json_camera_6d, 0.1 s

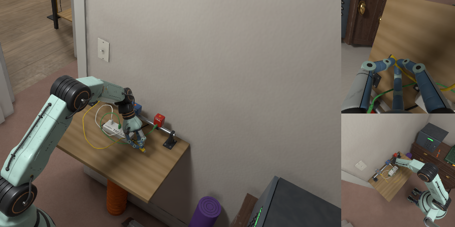R -151 152 1396, 25 91 33, -77 -2 64, 3, tips 0 -16 146, 6 2 147, -6 3 147. Base. Camera 1150, 16 -72 -67
{"arm": {"position": [-0.151, 0.152, 1.396], "rotation": [-0.592, 0.416, -0.691, -0.765, -0.020, 0.643], "gripper": 0.003, "thumb": [0.000, -0.016, 0.146], "index": [0.006, 0.002, 0.147], "middle": [-0.006, 0.003, 0.147]}, "base": [0.000, 0.000, 0.000]}

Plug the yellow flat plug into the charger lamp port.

{"arm": {"position": [-0.168, 0.115, 1.383], "rotation": [-0.574, 0.333, -0.748, -0.819, -0.212, 0.534], "gripper": 0.000, "thumb": [0.000, -0.010, 0.143], "index": [-0.004, -0.003, 0.141], "middle": [0.004, -0.003, 0.141]}, "base": [0.000, 0.000, 0.000]}
